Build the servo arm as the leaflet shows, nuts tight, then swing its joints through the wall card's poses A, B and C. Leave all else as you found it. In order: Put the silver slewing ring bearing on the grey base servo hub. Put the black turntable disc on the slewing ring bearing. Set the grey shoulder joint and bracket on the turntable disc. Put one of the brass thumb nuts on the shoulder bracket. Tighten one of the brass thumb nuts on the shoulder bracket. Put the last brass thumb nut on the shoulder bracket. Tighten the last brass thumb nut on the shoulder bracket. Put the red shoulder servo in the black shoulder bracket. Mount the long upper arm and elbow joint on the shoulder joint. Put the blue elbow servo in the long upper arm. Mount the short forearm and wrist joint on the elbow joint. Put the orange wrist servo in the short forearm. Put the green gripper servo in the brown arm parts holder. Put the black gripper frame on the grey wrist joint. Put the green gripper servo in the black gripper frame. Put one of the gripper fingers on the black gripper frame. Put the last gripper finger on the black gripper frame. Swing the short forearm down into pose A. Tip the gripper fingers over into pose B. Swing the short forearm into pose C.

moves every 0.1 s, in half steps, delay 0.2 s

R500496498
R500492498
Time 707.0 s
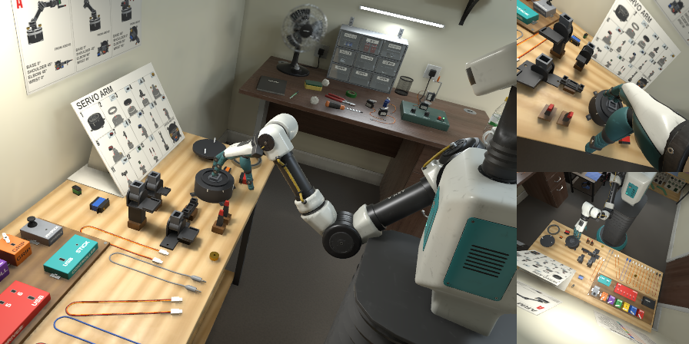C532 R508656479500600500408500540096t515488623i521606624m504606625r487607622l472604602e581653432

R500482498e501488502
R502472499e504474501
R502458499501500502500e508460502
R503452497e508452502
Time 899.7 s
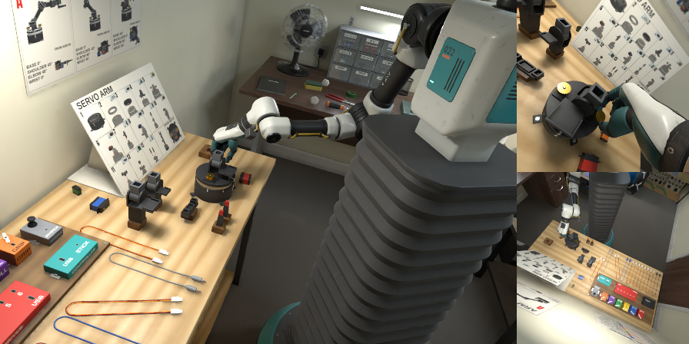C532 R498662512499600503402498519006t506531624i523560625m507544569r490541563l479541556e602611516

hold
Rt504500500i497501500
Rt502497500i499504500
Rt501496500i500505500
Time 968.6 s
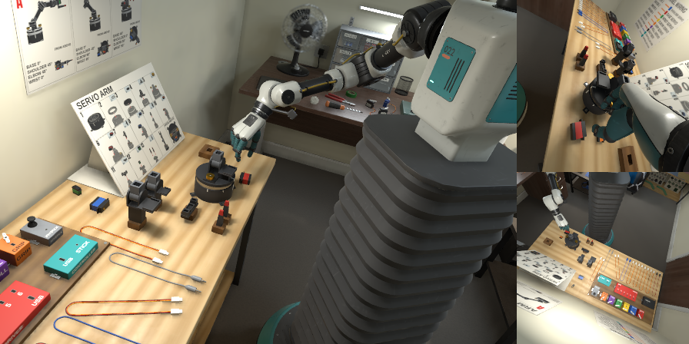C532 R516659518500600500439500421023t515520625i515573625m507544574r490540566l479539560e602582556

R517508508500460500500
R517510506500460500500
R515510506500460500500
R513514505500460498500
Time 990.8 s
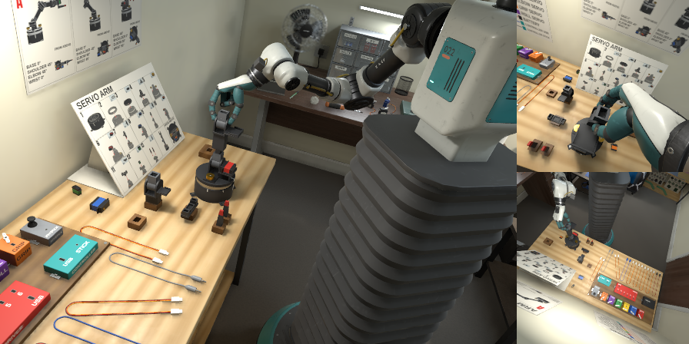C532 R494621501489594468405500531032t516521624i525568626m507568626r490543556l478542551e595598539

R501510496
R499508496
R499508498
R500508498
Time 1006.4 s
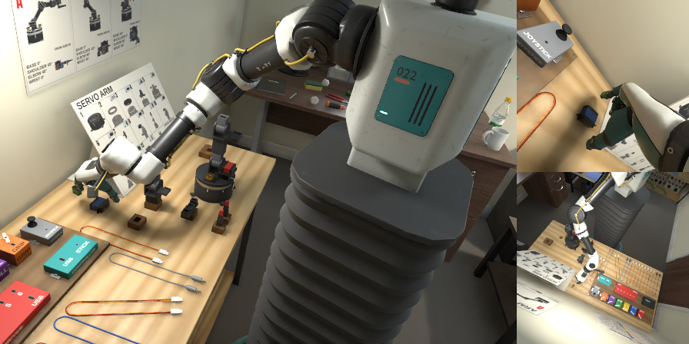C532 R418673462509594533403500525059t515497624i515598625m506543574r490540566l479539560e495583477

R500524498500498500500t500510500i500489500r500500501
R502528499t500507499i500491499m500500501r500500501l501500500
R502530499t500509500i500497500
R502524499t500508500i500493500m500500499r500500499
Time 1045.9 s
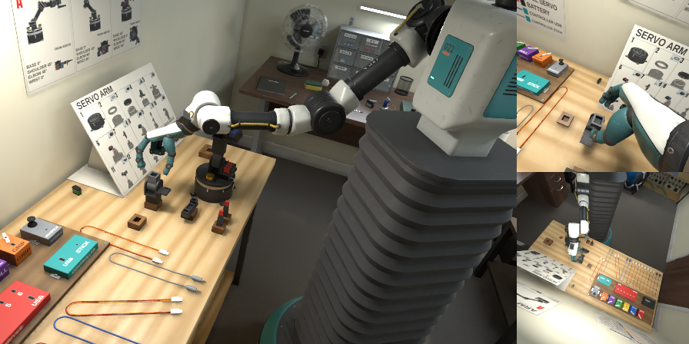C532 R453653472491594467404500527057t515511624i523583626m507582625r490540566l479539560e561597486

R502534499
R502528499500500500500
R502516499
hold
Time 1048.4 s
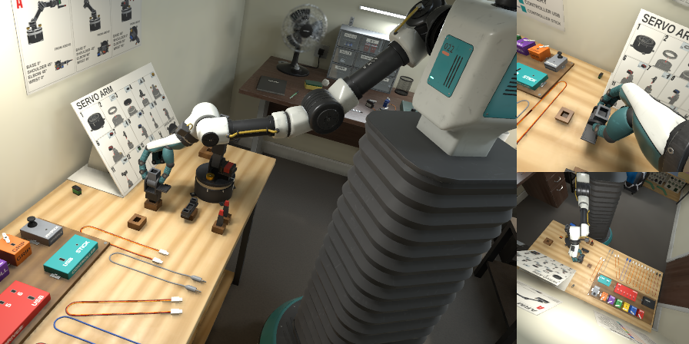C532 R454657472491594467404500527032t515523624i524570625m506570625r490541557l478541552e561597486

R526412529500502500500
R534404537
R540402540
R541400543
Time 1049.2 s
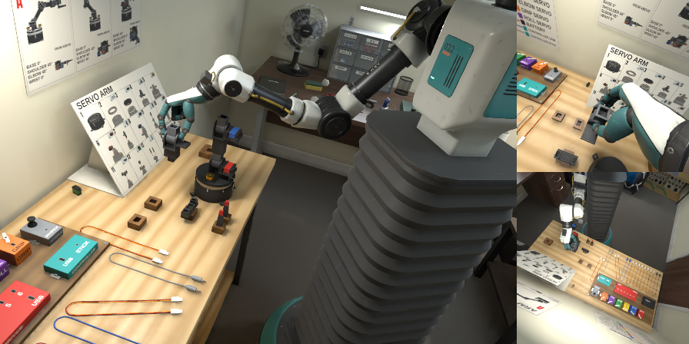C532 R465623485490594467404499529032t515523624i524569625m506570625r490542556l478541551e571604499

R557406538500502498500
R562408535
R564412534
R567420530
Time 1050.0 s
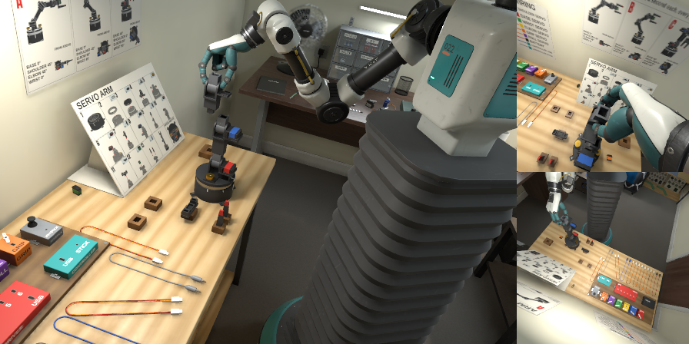C532 R490589500489594468405499531032t515523624i524569625m506570625r490542556l478541551e574601524

R524512504
R512524501
R504524499
R500512498
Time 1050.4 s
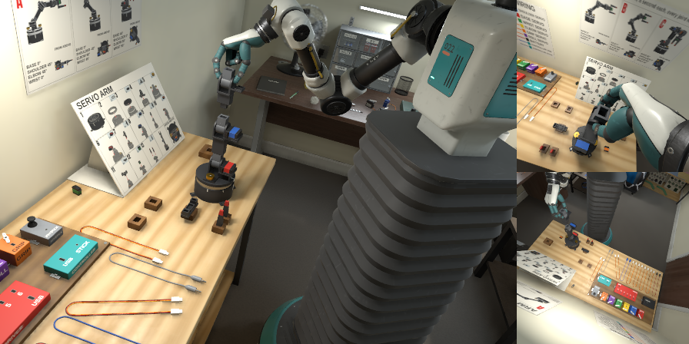C532 R495590501489594467405500532032t515523624i524569625m506570625r490542556l478541551e579600531

hold
hold
hold
hold
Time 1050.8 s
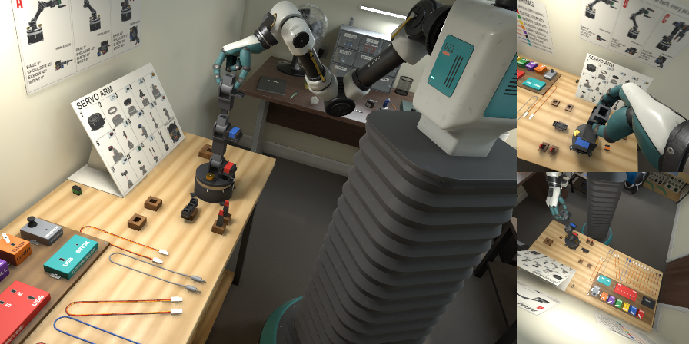C532 R495593502489594467405500532032t515523624i524569625m506570625r490542556l478541551e581601531

R501496496
R499496496
hold
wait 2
R501500496501498502500
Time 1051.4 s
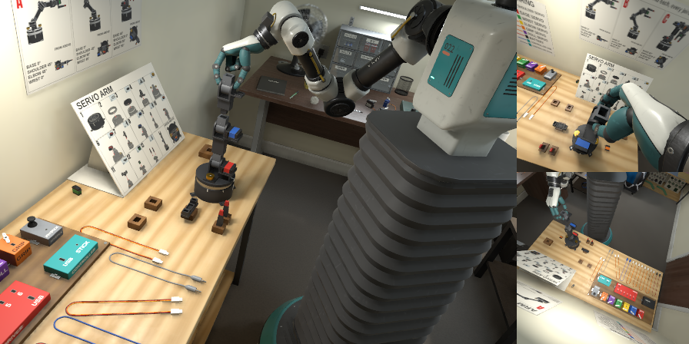C532 R495593501489594467405500532032t515523624i524569625m506570625r490542556l478541551e580601531

R501504494501496502500
R501506494
R501508496502498500500
R500508498
R501508496
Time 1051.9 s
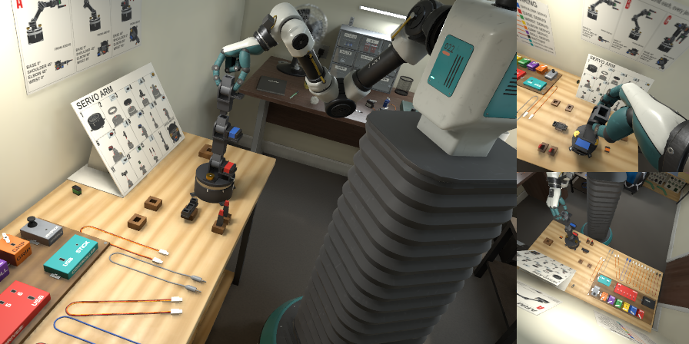C532 R495594501489594467405499530032t515523624i524569625m506570625r490542556l478541551e581602530

R503508497
R503510497
R500510498
R500508498
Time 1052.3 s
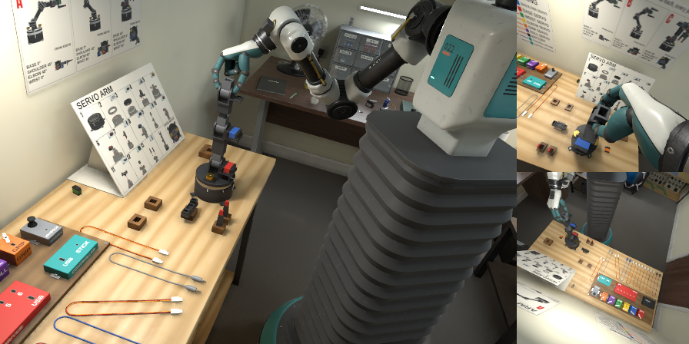C532 R495597501489594468404499529032t515523624i524569625m506570625r490542556l478541551e583603530

R500508498
R500508498
R501508496
R501508496
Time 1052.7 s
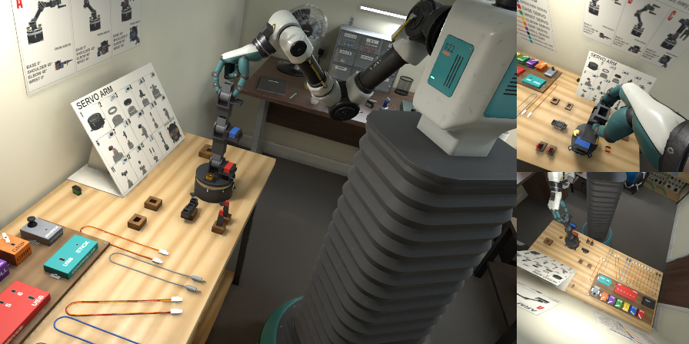C532 R495599501489594468404499529032t515523624i524569625m506570625r490542556l478541551e584603530

R501508496
R500508498
hold
hold
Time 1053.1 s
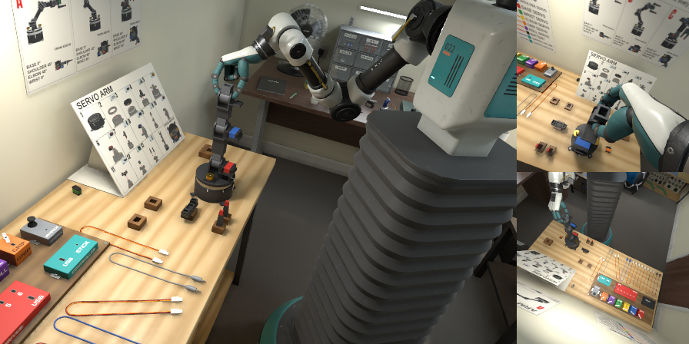C532 R495600501489594468404499529032t516523624i524570625m506570625r490542556l478541551e585604530

R499498498500500500500
hold
hold
hold
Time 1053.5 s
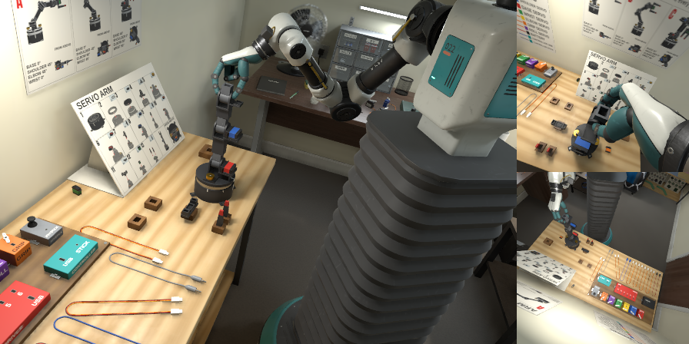C532 R495600501489594468404499529032t516523624i524570625m506570625r490542556l478541551e585603530

hold
R500498498
hold
Rt501532489r500501499
hold
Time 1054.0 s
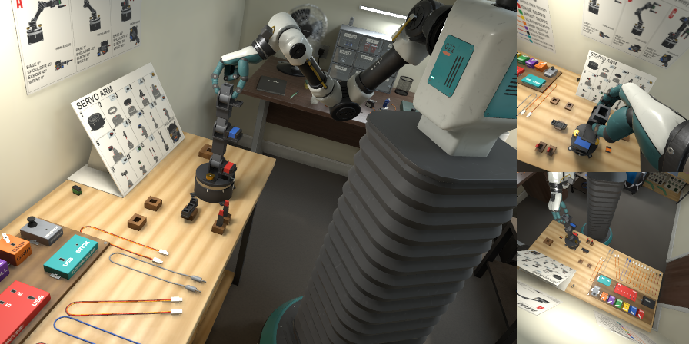C532 R495600501489594468404499529032t516523624i523570625m506570625r490543556l478541551e585603530

Rt501525493i498487497m500488496r500501500
Rt500509498i499496499m500496499r500499500
Rt500499500i500501500m500501500
Rt500497500i500503500m500503500
Rt500496500i500505500m500505500
R501498496t500488500i500513500m500512500r500498503l500500503
Rt500490500i500509500m500510500r500499506l500499503
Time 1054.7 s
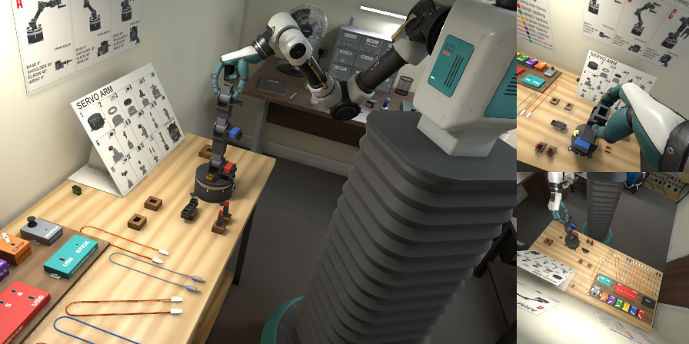C532 R495600501489594468404499529039t516519624i523573625m506573625r490542556l478541551e585603530

R501496496t500494500m500506500r500499505l501498506
Rt499500500l500499503
Rr500500502l500500503
Rt500501500r500500502l500500502
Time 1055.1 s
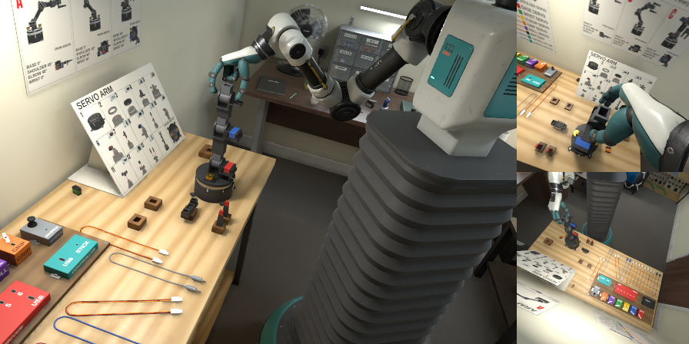C532 R495600501489594468404499529056t515511624i523582625m506582626r490540562l478540557e585604530

Rr500500502
Rr500500502l500500502
Rr500500502
Rr500500502l501500501
hold
R501488496
R503472497
R502458499500496500500
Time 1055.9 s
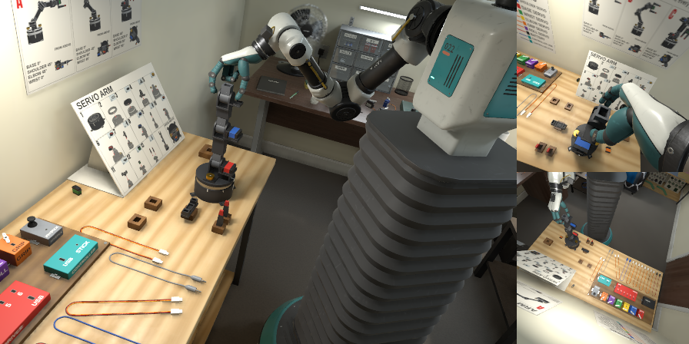C532 R495600501489594468404499529056t515511624i523582625m506582626r490540566l479540559e585603530

R503452503502490500500
R503462513504482501500
R505482524505478503500
R503504532505472503500
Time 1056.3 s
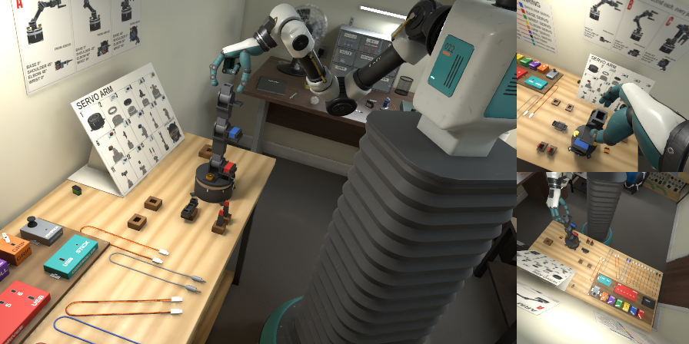C532 R495592502490594469403498523056t515511624i523582625m506582626r490540566l479540559e581597538

R500524535507468504500
R496536536507464504500
R492542533507462504500
R491546531507462506500
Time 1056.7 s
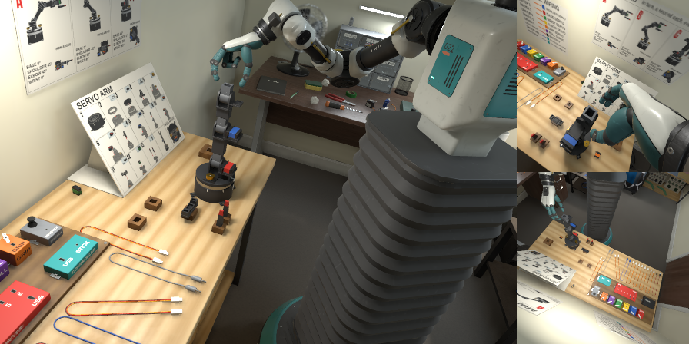C532 R495595509494596471400495505056t515511624i523582625m506582626r490540566l479540559e588578562

R489550528507462506500
R491554529507460506500
R492554527509460506500
R494554525509462506500
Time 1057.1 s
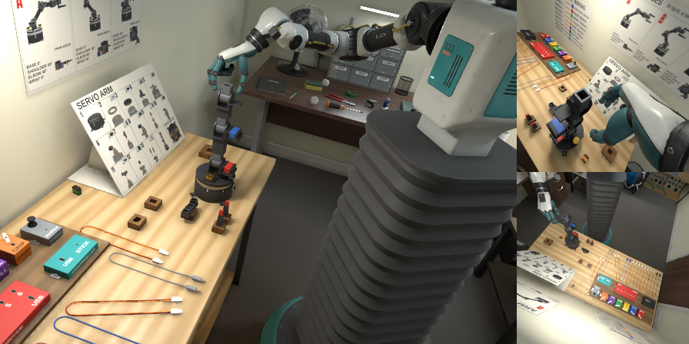C532 R494604516499597475403493478056t515511624i523582625m506582626r490540566l479540559e591568569

R496554524509462504500
R501554523509460504500
R503554521509460504500
R507556520507460506500
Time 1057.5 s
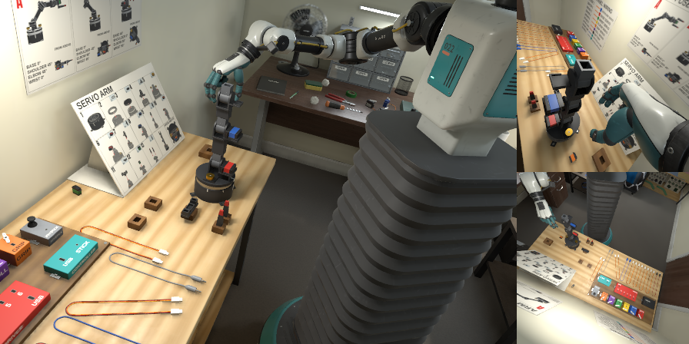C532 R493616522501598481413492452056t515511624i523582625m506582626r490540566l479540559e590574565

R509556521507460506500
R512554519509460506500
R517554516509460504500
R521552513509460504500
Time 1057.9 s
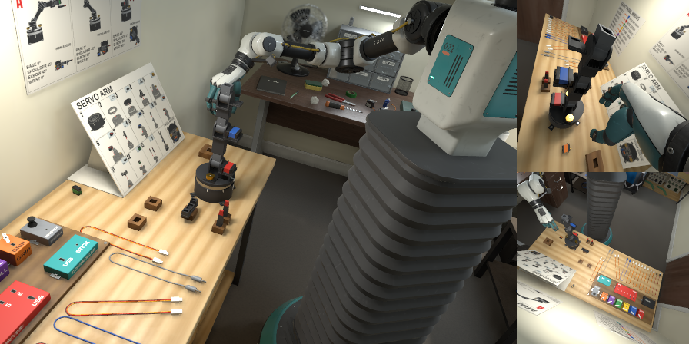C532 R495629527502599488432492427056t515511624i523582625m506582626r490540566l479540559e588580561

R526552512509462504500
R528552511509462504500
R531552509509460504500
R529552507507462504500
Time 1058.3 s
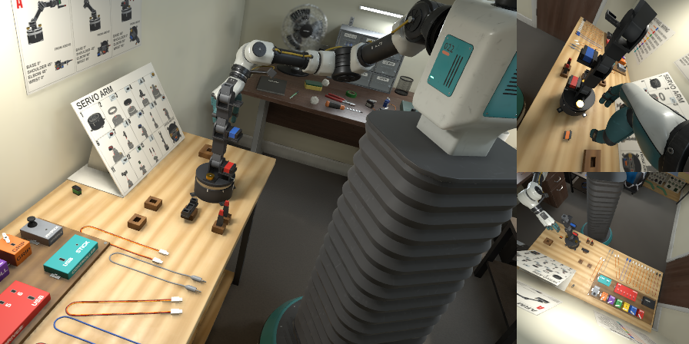C532 R500641530502600494455496411056t515511624i523582625m506582626r490540566l479540559e586585556

R524554504507466504500
R516552502505476503500
R507548498
R502534499
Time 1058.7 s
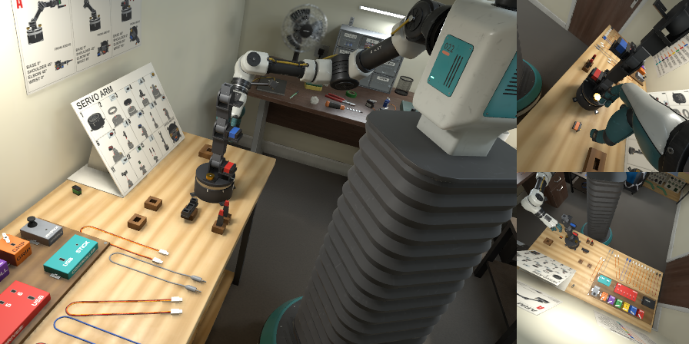C532 R504652532500600499477499403056t515511624i523582625m506582626r490540566l479540559e585590550

R500516498
hold
hold
R502496499
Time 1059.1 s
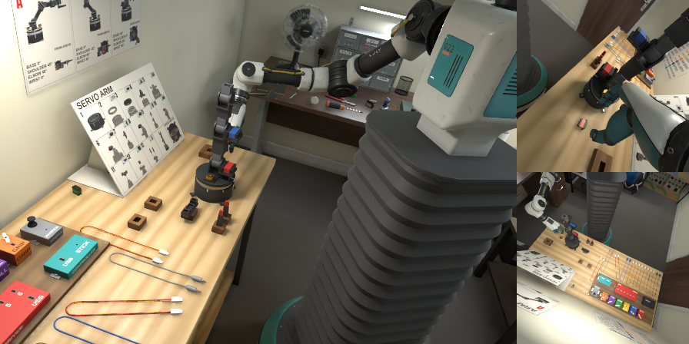C532 R504657532500600499478499402056t515511624i523582625m506582626r490540566l479540559e583592547

hold
Rt500498501i500504501m499495498
Rt500491501i497512501m499481489
Rt500483500i495518500m499468472
Rt500481498i494517498m500469461
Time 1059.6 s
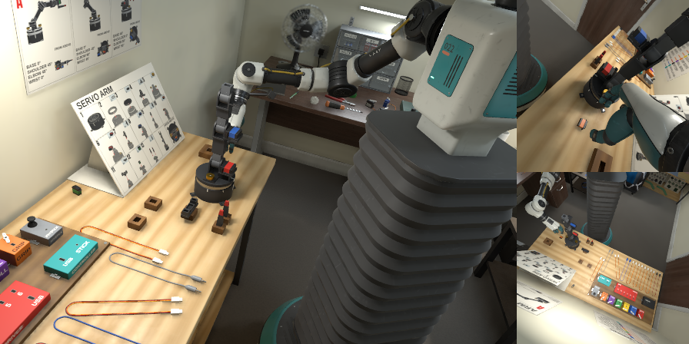C532 R504657532500600499478499403058t515508625i523587626m506575622r490540566l479540559e584592547

Rt500486498i494511497m502482463
hold
hold
Rm500500497
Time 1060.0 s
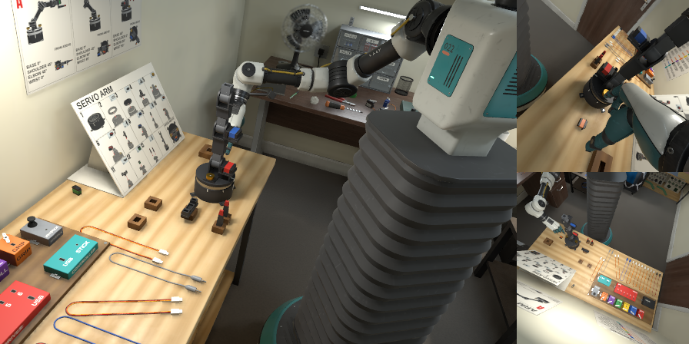C532 R504657532500600499478499403071t515488623i515605624m506544577r490540566l479540559e584592547

Rt500505501i500495501
R502506499t500507501
R502516499t500511501i500491501
R500524498500498500500t500506500i500493500
R500524498502498500500t500510500i500488500
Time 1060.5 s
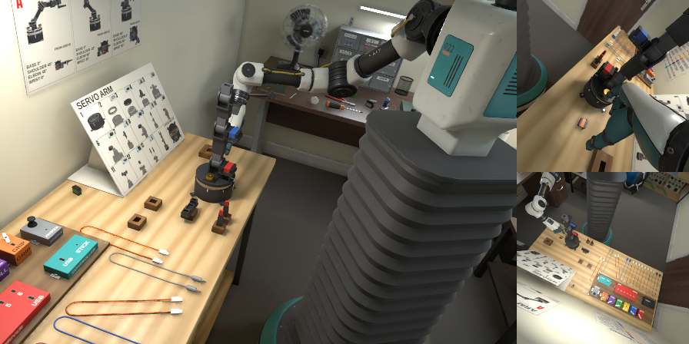C532 R504659532500600499478499403061t515496624i515599625m506544575r490540566l479540559e583592546

R503526497t500512500i500487500
R502524499t500505501i500495501m500500499
R503526497t500512500i500489500m500500497r500500498l500500498
R502530499i500490500m500499500r500500501l500499500
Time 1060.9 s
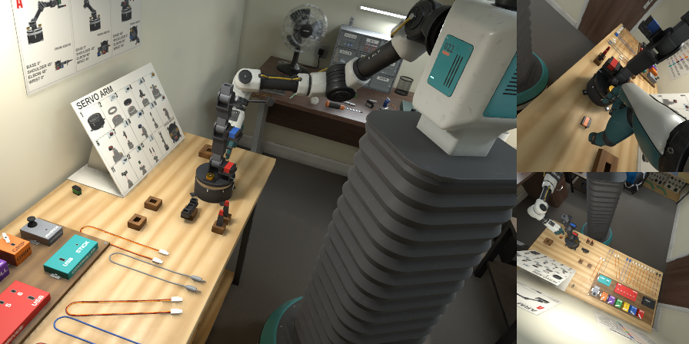C532 R504665532500600500478500402042t515507625i515585625m506544574r490540566l479540559e582594543

R502536499i500490499m500500501r500500501
R500538498t500502500i500496500
R500542498t500502500
R502542499t500503500
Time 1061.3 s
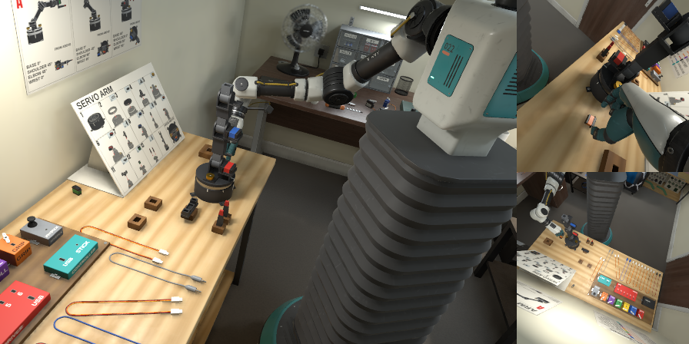C532 R504673532500600500478500402028t515516625i515575625m506544574r490540566l479539559e579596538

R502538499i500496500r500500499
R502532499t500508499i501490499m500500497r500500497l500501498
R500518498t500501500i500501500m499500500r499500500l500501500
Ri500504500m500500501r500500501l500500501
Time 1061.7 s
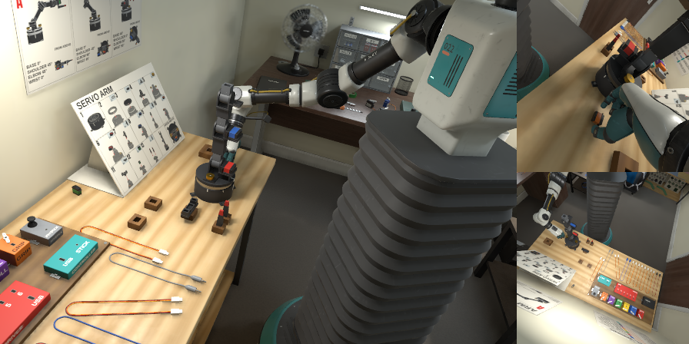C532 R504681532500600500478500402022t515520624i515571625m506544574r490540565l479539559e573596533

hold
Rt500504500i500496500
Rt500505500i500496500
Rt500505500i500495500
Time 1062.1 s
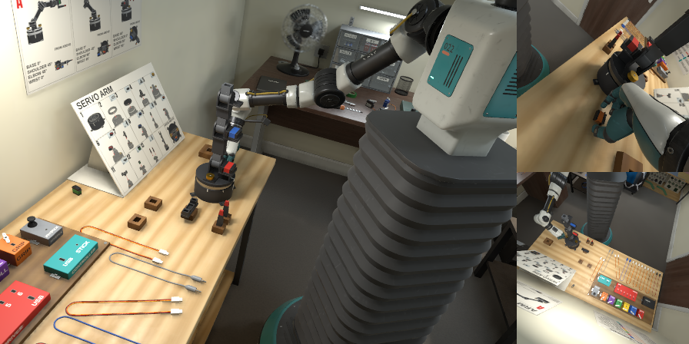C532 R504682532500600500479500402021t515522624i515572625m506544574r490540566l479539560e572596532

Rt500504500i500495500
Rt500504500
Rt500504500i500495500
Rt500504500i500495500
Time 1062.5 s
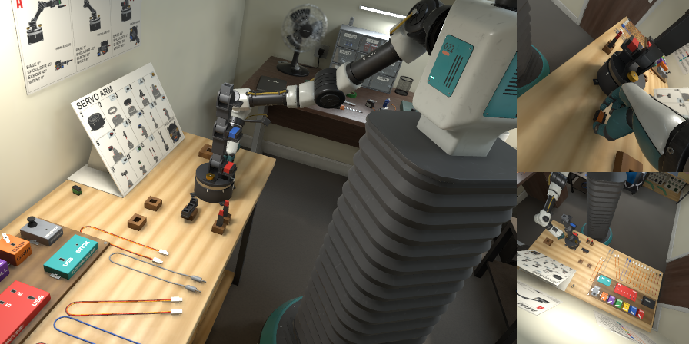C532 R504682532500600500479500402014t515527624i516567625m506544574r490540566l479539560e572596532

Rt500504500i500495500
Rt500501500i500499500
Rt500508497i501492497m500500499r500500499l500500499
Rt501516495i502485495m500500497r500500497l501500497
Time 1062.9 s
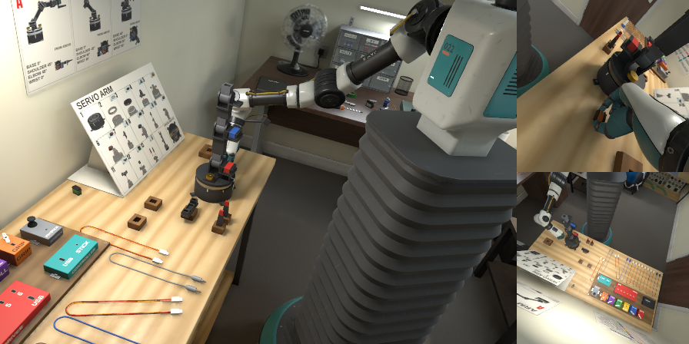C532 R504682532500600500479500402010t515529625i515564626m506544574r490540566l479539560e572596532

Rt502520493i503481493
Rm500500497r500500497l501501497
Rm500500497r500500497l501500497
Ri503481493m500500497l500500498
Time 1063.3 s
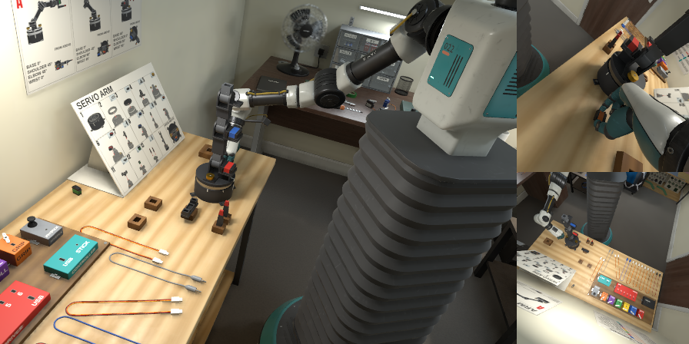C532 R504682532500600500478500402008t515531624i516563625m506544571r490540563l479539557e572596532

Rm500500497r500500497l500500498
R505494497
Rm500500497r500500497l500501498
hold
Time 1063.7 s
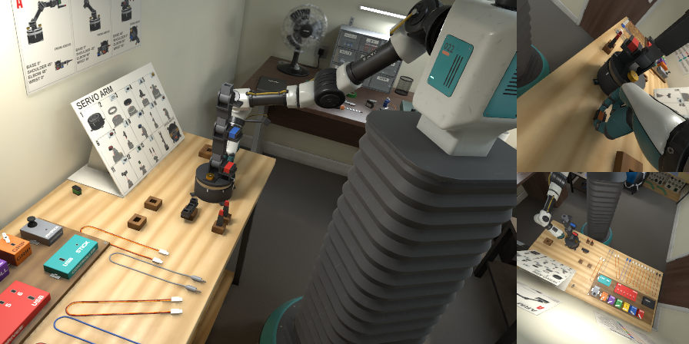C532 R504682532500600500479500402008t515531624i516563625m507544568r491540560l479539554e572596532

Rm500500497r499501498l500501498
hold
Rm500501498l500501499
R502488499m500501498r500501499l500501499
R502472500
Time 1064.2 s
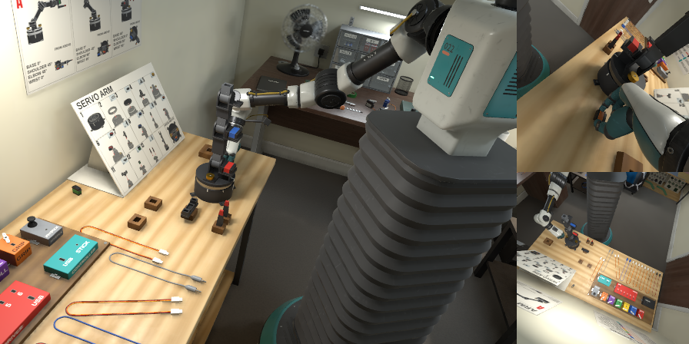C532 R505682532500600500479500402008t515531624i516563625m507544564r490541557l479541552e573596533

R502456499
R502446499r500502499
R503432495
R502410490500502500500
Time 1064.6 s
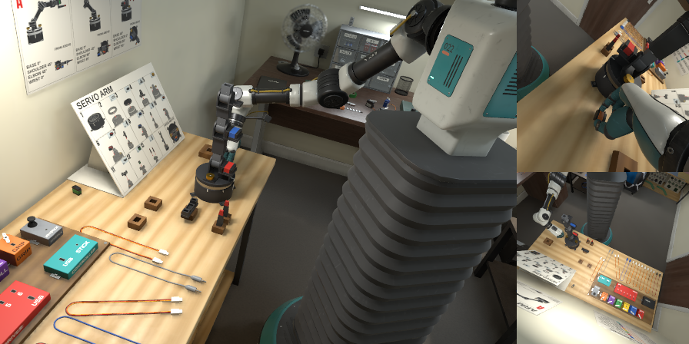C532 R505676532500600500478500402008t515531624i516563625m507545563r490541556l478542551e578596537

R506392485
R509382481498504500500
R513380479
R516380477499504498500
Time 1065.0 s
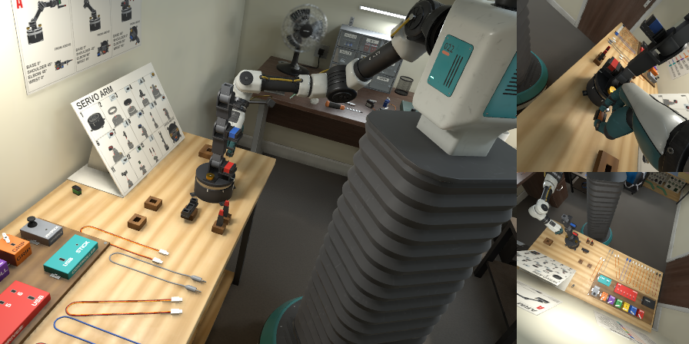C532 R505658530499600501478501403008t515531624i516563625m507545563r490543556l478542551e586592549

R517380473
R518382469500504500500
R519384465
R518384459498504500500
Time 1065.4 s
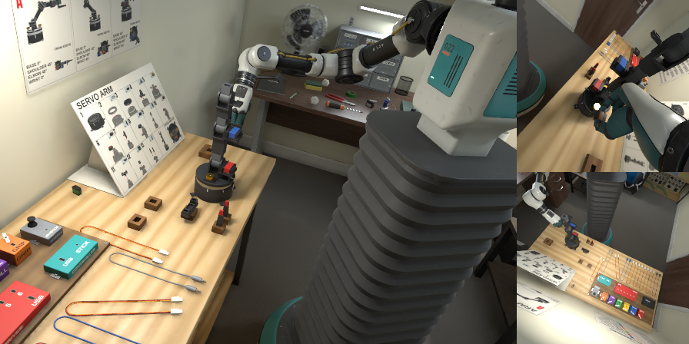C532 R508634525500600500475500403008t515531624i516563625m507545563r490543556l478542551e590578563

R515388454
R511392447498504500500
R500396438
R490400430500504500500
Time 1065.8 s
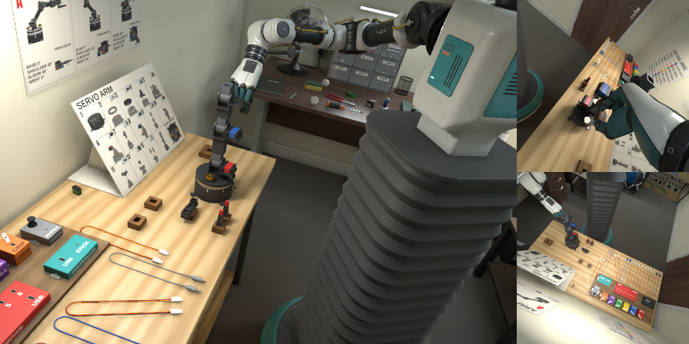C532 R511612517500600500473500404008t515531624i516563625m507545563r490543556l478542551e588558572

R480418429
R473442434500502500500
R472470444500502500500
R478492456
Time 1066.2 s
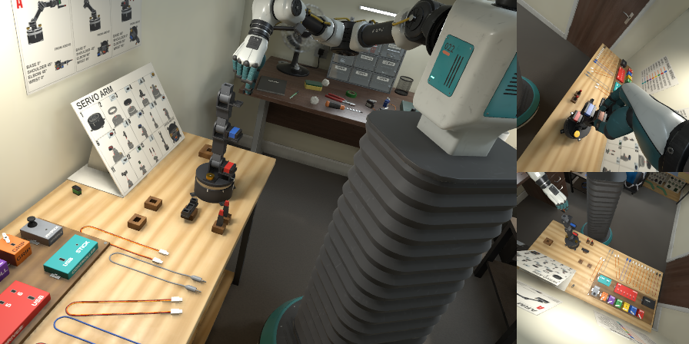C532 R509594504499600500471500404008t515531624i516563625m507545563r490543556l478542551e578574560

R486512472
R493528486
R499526496
R502514499
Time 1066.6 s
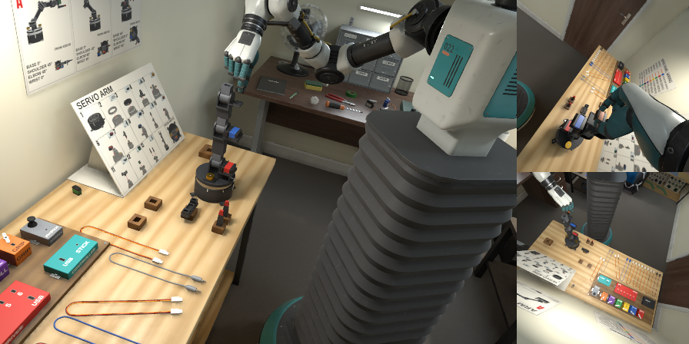C532 R504594497500600500470500405008t515531624i516563625m507545563r490543556l478542551e573585547

hold
Rt503518494
hold
R501498496500502500500
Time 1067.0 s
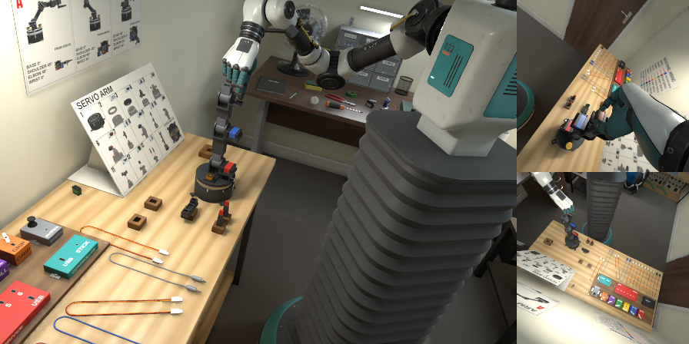C532 R504597497500600500470500405008t515531624i516563625m507545563r490543556l478542551e573586547

R499500498501504502500
R496502499502504507500
R496504499
R500506498501502502500
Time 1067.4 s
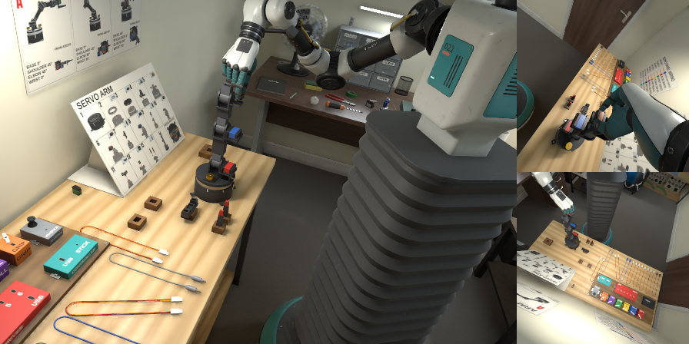C532 R504597497498600501468500405008t516531624i516563625m507545563r490543556l478542551e574587546

R500508498
R500508498
R501508496
R503508497
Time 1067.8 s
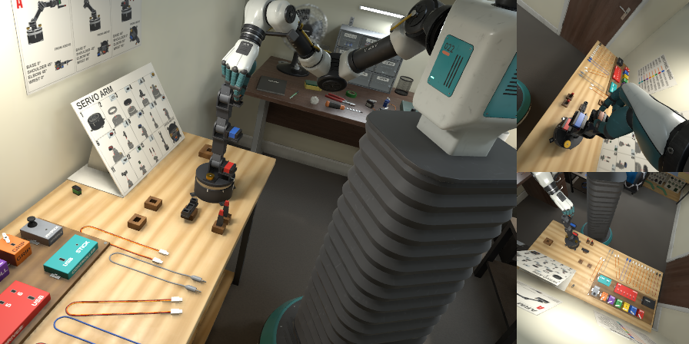C532 R503599497497600501467500406008t516531624i516563625m507545563r490543556l478542551e575588546

hold
hold
R500498498
hold
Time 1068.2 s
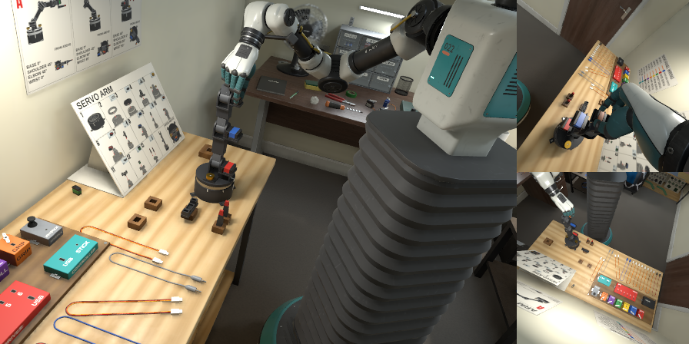C532 R503600497497600501467500406008t516531624i516563625m507545563r490543556l478542551e575588546

hold
hold
hold
hold
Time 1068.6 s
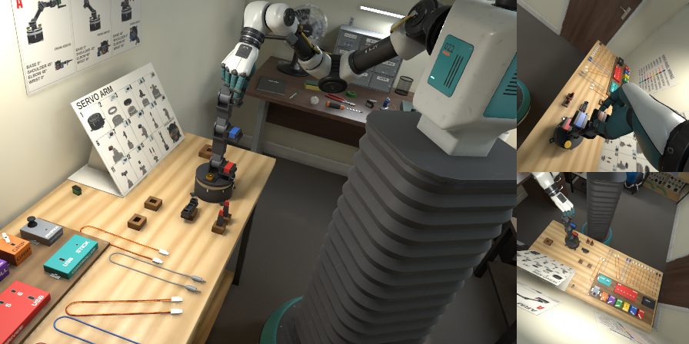C532 R503600497497600501467500406008t516531624i516563625m507545563r490543556l478542551e575588546

hold
R502500499
R502502499
R502504499
R503504497
R503504497
